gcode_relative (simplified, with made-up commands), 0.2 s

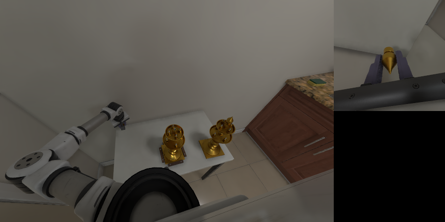R 775 179 76, 21 10 -97, -48 88 -1, 27. Base. Head -14 48. Camera 246 -19 748, 65 -16 -74, -25 -97 0

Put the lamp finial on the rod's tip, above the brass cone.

G91 G1 X-31.2 Y-16.2 Z25.4 A0.2 B0.1 C11.4 S14.7
